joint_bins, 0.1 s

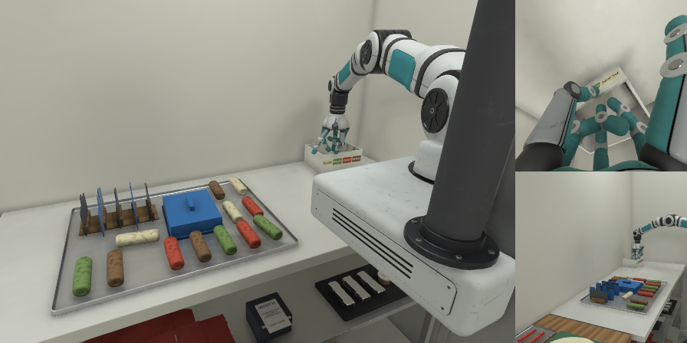R joints 23 72 42 0 66 -19, 735 -287 965, 0 0 -100, 100 -8 0, 21, tips 0 -18 147, 111 -36 130, 11 15 147, -11 15 147, 20 6 93. Torso joints 809. Base. Camera -229 492 1375, 84 -38 -39, -42 -91 0

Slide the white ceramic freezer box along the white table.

128 131 126 128 127 128 33 128 128 128 128 128 128 128 128 128 128 128 128 128 128 128 128 128 128 128
